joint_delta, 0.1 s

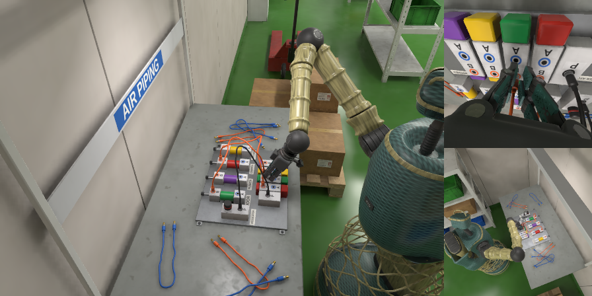R joints 151 42 41 139 -86 -70 115, 542 -213 75, 35 -24 -91, 56 83 -1, 13. Torso joints 475. Base. Camera 880 756 1078, -11 -76 -64, -98 17 -4

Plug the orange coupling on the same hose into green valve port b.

R478512495494502513483487 T499 B500500500
